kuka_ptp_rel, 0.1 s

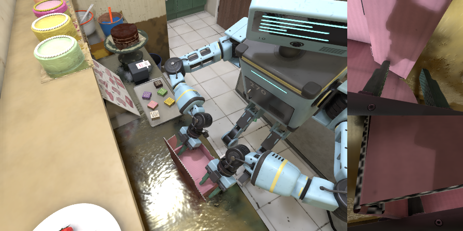R joints 101 28 -100 108 33 -79 94, 552 -91 843, 63 -3 -78, 5 100 0, 9. L joints 113 35 -104 110 46 -69 84, 571 131 891, 59 -3 -81, 5 100 0, 51. Torso joints 420. Base. Camera 773 259 1682, -31 -52 -79, -82 57 -6

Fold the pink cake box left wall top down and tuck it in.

R: GRIP(0.0)
L: PTP_REL {A1 -1.24, A2 -0.23, A3 -0.52, A4 0.06, A5 -3.55, A6 0.11, A7 1.57}
L: GRIP(45.1)
